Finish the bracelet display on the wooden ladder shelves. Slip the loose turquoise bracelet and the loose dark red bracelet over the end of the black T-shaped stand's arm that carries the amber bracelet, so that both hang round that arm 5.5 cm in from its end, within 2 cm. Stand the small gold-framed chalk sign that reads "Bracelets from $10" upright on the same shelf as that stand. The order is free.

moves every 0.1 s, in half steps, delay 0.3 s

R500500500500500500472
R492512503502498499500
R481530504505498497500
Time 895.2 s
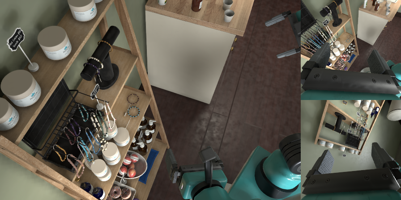C560 R585658392420560499533542415094 L517663305476544586596522516094

R466554507509496496500
R455572509514494495500
R447588512514492493500
R443598512514490493500
R440602515515488494500
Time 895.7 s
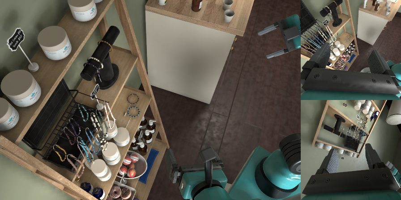C560 R580667393422562500536546419066 L517663305476544586596522516094

R440604515514488495500
R439602513514488495500
R439602513514488495500
R437604514514488495500
R440604515514488495500
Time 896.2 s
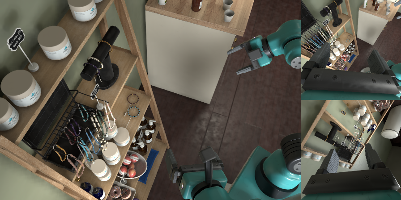C560 R564694397425566501547554430066 L517663305476544586596522516094

R440602515512488496500
R439602513513488498500
R437604514513488498500
R439600513512488499500
R437602514512490499500
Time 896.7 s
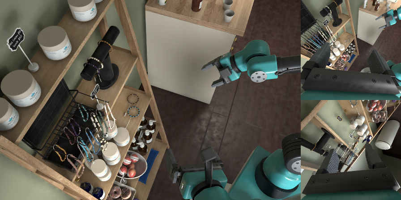C560 R547723400428569500557560443066 L517663305475544586596522516094

R437602514513490501500
R437604514513488501500
R438602516512488504500
R438602516512490504500
R438600516512492504500
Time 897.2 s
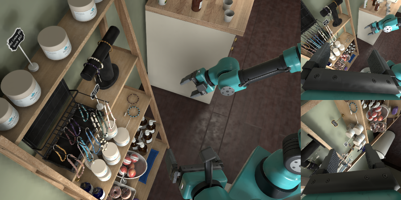C560 R529751404428569500563565457066 L517663305475544586596522516094

R436600517513492505500
R437602514513492505500
R437602514515492507500
R437602514516492506500
R437602514516494506500
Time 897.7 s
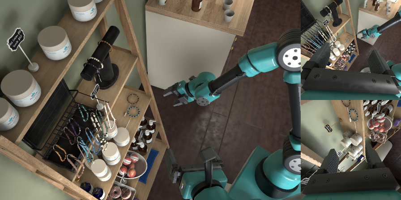C560 R512780408425566501564572472066 L517663305475544586596522516094

R437600514516496509500
R441594514516496509500
R447580512515496507500
R458562509511498505500
R473544507508498504500
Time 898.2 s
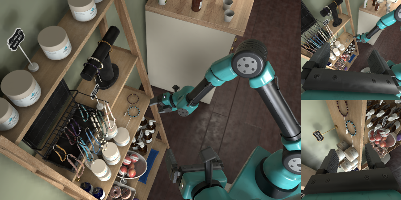C560 R495808412421561506560579486066 L517663305475544586596522516094

R483526504
hold
hold
hold
R500500500
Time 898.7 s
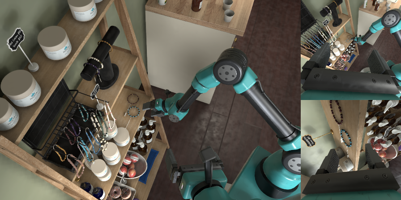C560 R487821414419557508557582494066 L517663305476544586596522516094

R497504499
R482520502
R468536503500498500500
R459546504
R456546503
R463538503500498500500
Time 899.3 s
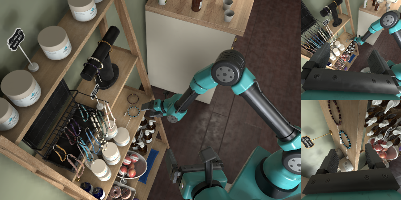C560 R484824414419557508557582494066 L517663305476544586596522516094

R472528502
R477522501
R484516501
R507510500
R530502498
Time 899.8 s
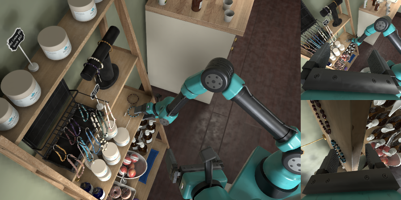C560 R475834415419558507557582495066 L517663305476544586596522516094

R547500497
R549500498
R545500498
R535498498501500502500
R518490498503502508500
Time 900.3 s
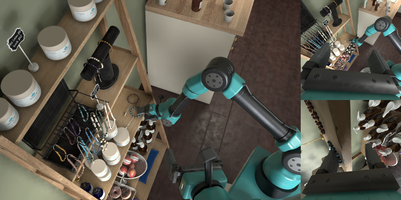C560 R480836414418557507557582495066 L517663305476544586596522516094

R502484499503504515500
R496484498504506524500
R498488497505508528500
R497490499505510533500
R497492499507510534500
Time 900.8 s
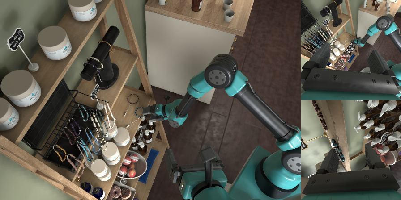C560 R486833414414550510550586495066 L517663305476544586596522516094

R496490498507510534500
R496490498507510534500
R496490498505508533500
R499490498505508528500
R500492500503506522500
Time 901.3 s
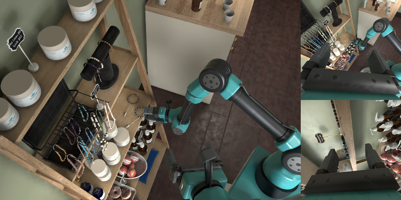C560 R485830413404521520521598497066 L517663305476544586596522516094

R499496498503504515500
hold
hold
hold
R500500500500500500460
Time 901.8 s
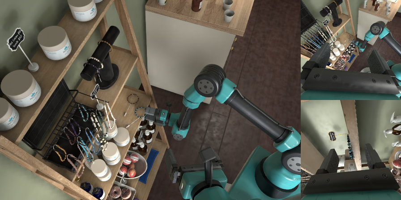C560 R485828413403500526500600500066 L517663305476544586596522516094

R497500502500500500460
R495498503500500500460
R497498502500500500460
R498500501500500500460
R500500500
hold
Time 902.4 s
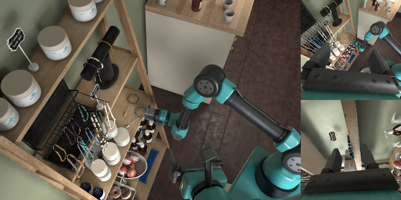C560 R484828413403500526500600500045 L517663305476544586596522516094

hold
hold
R511482495
R523460491503500501500
R528440495511502498500
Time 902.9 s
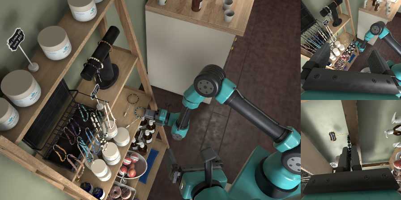C560 R484828413403500526500600500006 L517663305476544586596522516094

R526430499519502496500
R515422504527502496500
R508420512533502495500
R505420514534504493500
R505420514536504492500
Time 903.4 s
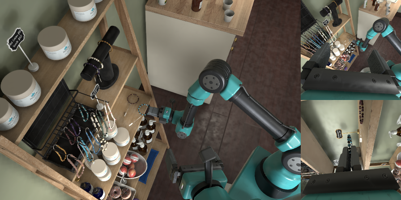C560 R490816412404499527502600508006 L517663305476544586596522516094

R502418513536504492500
R505418514534506493500
R505418514534506493500
R504416517534506493500
R503416515534506493500
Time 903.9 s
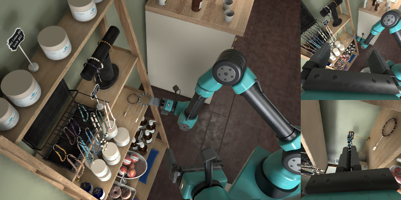C560 R491794416404496529509591540006 L517663305476544586596522516094

R505416514534506493500
R506414515534508493500
R505414514534508493500
R505414514534508493500
R504412517536508492500
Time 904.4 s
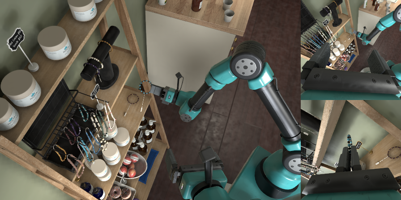C560 R492771420406492533517573566006 L517663305476544586596522516094

R504412517534508493500
R506408515534508493500
R506408515533510492500
R504410517533510492500
R501410516534510493500
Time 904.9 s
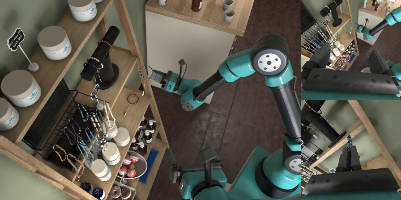C560 R494747424408487536527546585006 L517663305476544586596522516094

R496408519533510495500
R478414525530508494500
R461426532525508495500
R447446532517506496500
R441462531509504499500
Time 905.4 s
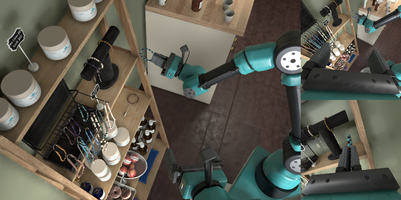C560 R494722429410481540537515592006 L517663305476544586596522516094

R447480525
R459490518
R478496510500500500500
R492500503
hold
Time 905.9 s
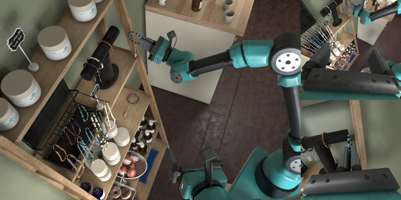C560 R480708437411478541542500591006 L517663305476544586596522516094

hold
hold
hold
R483496507500504500500
R463492513500508500500
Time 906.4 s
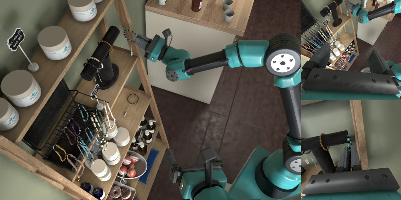C560 R477708438411478541542500591006 L517663305476544586596522516094

R455492516500510500500
R460492516
R464492515500504500500
R470492516
R482494510
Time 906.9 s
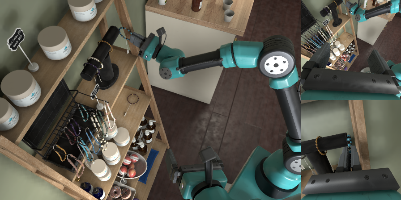C560 R471707440413478545546500589006 L517663305476544586596522516094

hold
hold
hold
hold
hold
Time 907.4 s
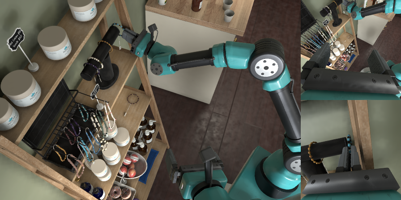C560 R465705443414478546548500588006 L517663305476544586596522516094

R492498503
R483496504
R485498496
R488500486
R490502482
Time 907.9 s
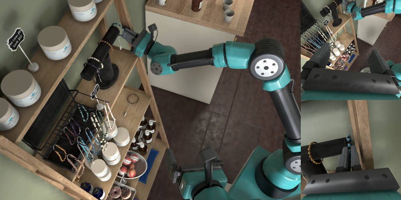C560 R464705444414478546548500588006 L517663305476544586596522516094

R491502480
R491500472500496500500
R488500465500490500500
R484498460500488500500
R483498458500488500500
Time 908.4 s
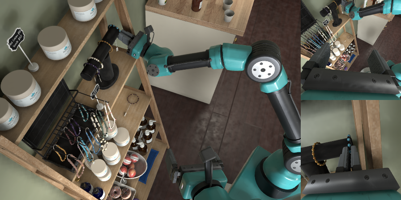C560 R461705440414478546548500588006 L517663305476544586596522516094

R484500463500488500500
R488502469500490500500
R493504483
R498504494
hold
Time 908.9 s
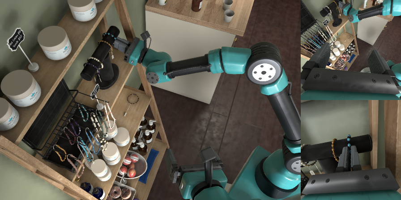C560 R457704430410478538538500592006 L517663305476544586596522516094

R500502500
hold
hold
R500502500500500500510
R500502500500500500507
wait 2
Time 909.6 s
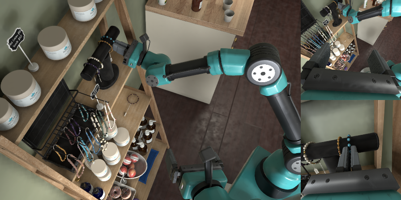C560 R456705428409477536537500593006 L517663305476544586596522516094

hold
hold
R508502497
R523506491
R539508486
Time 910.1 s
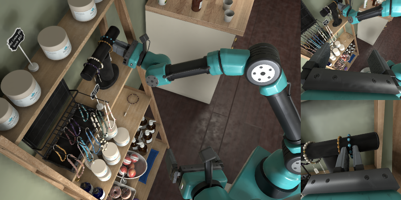C560 R456705427409477536537500593013 L517663305476544586596522516094

R550512480
R553514478
R551514479
R539510486
R517504493
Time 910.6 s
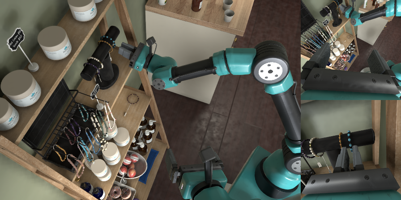C560 R464707425409477536537500593013 L517663305476544586596522516094

R503502498
hold
hold
R503522501491500497517
R508546502478500496500
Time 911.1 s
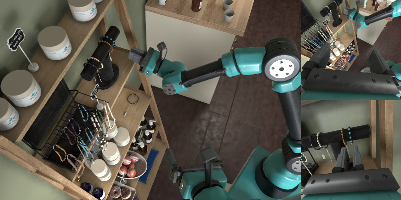C560 R472709421409477536537500593013 L517663305476544586596522516094

R514570503465502495500
R517588503457504493500
R518602502449506494500
R519610504445508494500
R517612503444512497500
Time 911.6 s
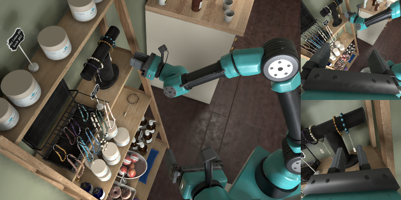C560 R474721422409488540538517591030 L517663305476544586596522516094

R512612504444514497500
R509612506444514497500
R508610509446516499500
R503612508447520500500
R497612509447522500500
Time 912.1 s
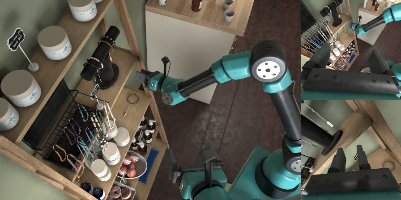C560 R479751423414515548547558566030 L517663305476544586596522516094

R494612512448522502500
R492610513449524504500
R487612513450524505500
R484610516451526507500
R483598514456524506500
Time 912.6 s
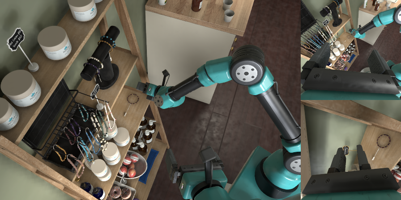C560 R479782426423540551555581520030 L517663305476544586596522516094

R485582510463522506500
R490562510473516504500
R492544506482510502500
R497522502491506501500
hold
